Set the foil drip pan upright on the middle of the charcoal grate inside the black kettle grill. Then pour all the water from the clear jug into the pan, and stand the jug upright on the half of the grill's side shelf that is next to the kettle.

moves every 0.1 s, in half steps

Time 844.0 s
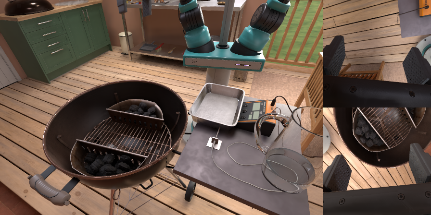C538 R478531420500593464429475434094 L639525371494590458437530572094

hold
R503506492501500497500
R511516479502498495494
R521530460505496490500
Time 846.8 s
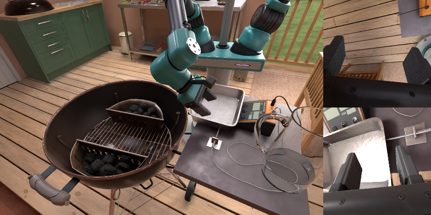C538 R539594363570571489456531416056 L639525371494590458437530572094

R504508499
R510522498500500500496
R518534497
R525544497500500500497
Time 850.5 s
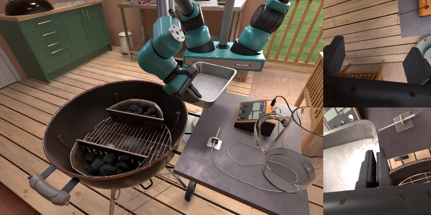C538 R525587364567571479444531423004 L639525371494590458437530572094

R396490501501532502500
R399500498503536501500
R397504499503536501500
R398506502501536504500
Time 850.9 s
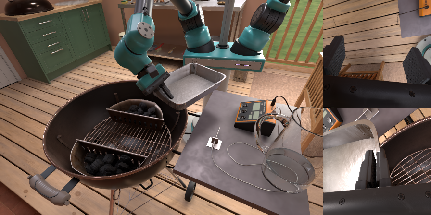C538 R502587364559572464425531441004 L639525371494590458437530572094

R398504507501536502500
R397502509501536502500
R395504512501538502500
R397502516500538500500
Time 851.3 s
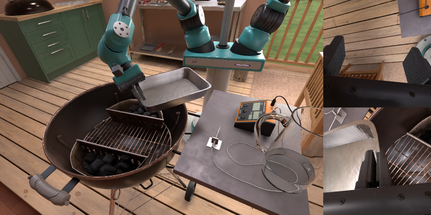C538 R480588366546573449412531465004 L639525371494590458437530572094

R396500520500536500500
R395500523500536500500
R395502527500536500500
R396500531498534501500
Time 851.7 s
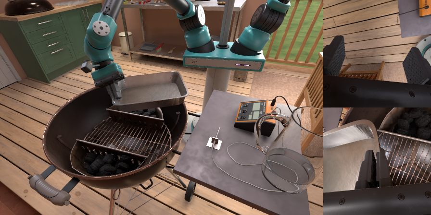C538 R456588372531573439406531490004 L639525371494590458437530572094

R400498534498534501500
R401500538498536501500
R402508540498534501500
R408520539498530501500
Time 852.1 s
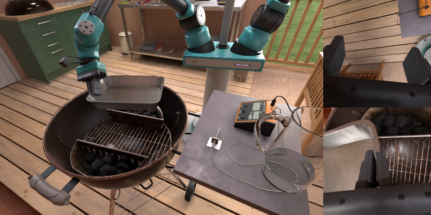C538 R434589380514572432406531514004 L639525371494590458437530572094

R417540536498528501500
R432556530497524499500
R451572523497516499500
R467582515498510501500
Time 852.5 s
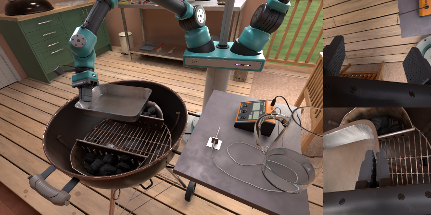C538 R421602386503571429409532528004 L639525371494590458437530572094

R484586508
R496586506500502500500
R500582504500502500500
R501576504
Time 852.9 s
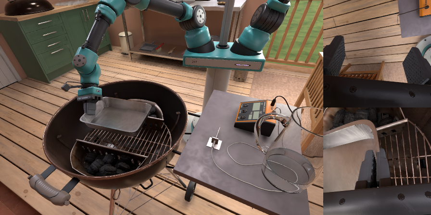C538 R420621387501571429410531529004 L639525371494590458437530572094

R501556504
R501534504
R501514502
hold
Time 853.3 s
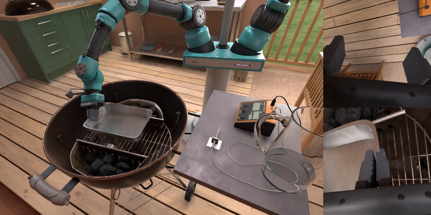C538 R420627388501571429410531529004 L639525371494590458437530572094

hold
R501516497
R502534495
R503548497
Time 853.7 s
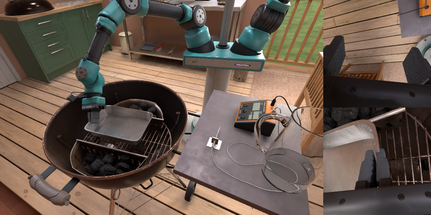C538 R420632387501571429410531529004 L639525371494590458437530572094

R501550497
R500554500
R500552500
R500550500
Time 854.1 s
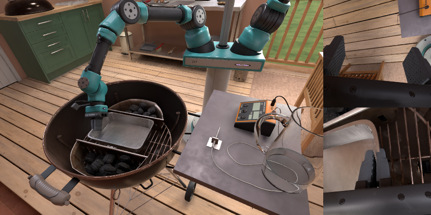C538 R420644387501571429410531529004 L639525371494590458437530572094

R502548499
R500536500
R501528502
R501520502
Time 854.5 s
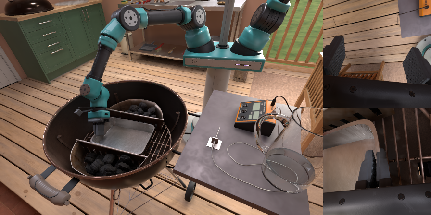C538 R421651387501571429410531529004 L639525371494590458437530572094

R500518500
hold
R500502500
hold
hold
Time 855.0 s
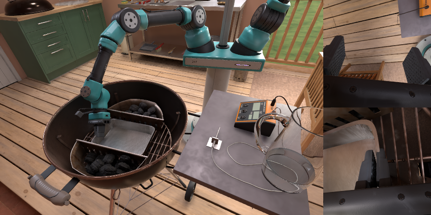C538 R421653387501571429410531529004 L639525371494590458437530572094

R500500500500498500536
hold
hold
hold
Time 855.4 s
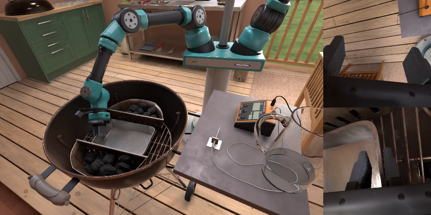C538 R421653387502571429409531529027 L639525371494590458437530572094

hold
hold
hold
hold
R500490504
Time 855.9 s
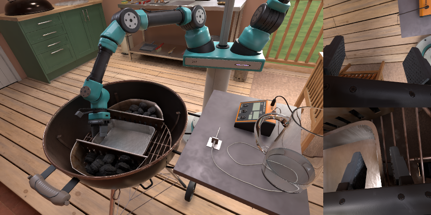C538 R421653387502571429409531529040 L639525371494590458437530572094

R499474513
R497454520
R498438524
R499422520
